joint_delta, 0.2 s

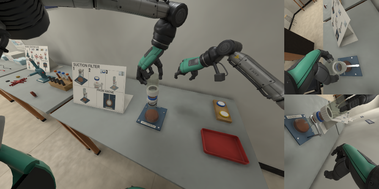R joints 79 26 -51 76 -102 69 117, 657 -52 221, 50 1 -86, -2 100 0, 40, tips 15 9 124, 15 84 125, 6 44 75, -10 40 66, -21 39 59. L joints 141 16 -124 82 124 -99 156, 511 94 281, 8 -25 -96, 27 -93 27, 52, tips 15 -13 125, 24 -80 125, 6 -81 126, -10 -42 56, -22 -42 51. Torso joints 220. Base. Camera 154 25 499, 72 24 -65, 28 -96 -4

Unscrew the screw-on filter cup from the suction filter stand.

R504500498519495505522501i500500500m500499499r499500499l500500500 L545513491552446514428485t502472494i498516497m500517495r500500500l501501501 B500500500
